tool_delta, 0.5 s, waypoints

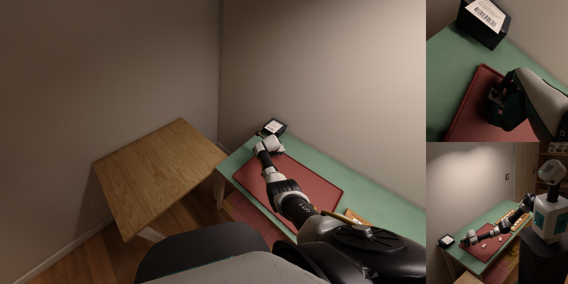R 371 737 543, 0 100 0, 81 0 59, 13, tips 18 27 106, 18 65 108, 6 43 69, -10 40 61, -20 39 55. Base. Camera 744, 0 75 66, 100 0 0

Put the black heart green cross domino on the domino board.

R495499479500500495487t500506498i501493498m500500496r500501497l500500497 B500500500
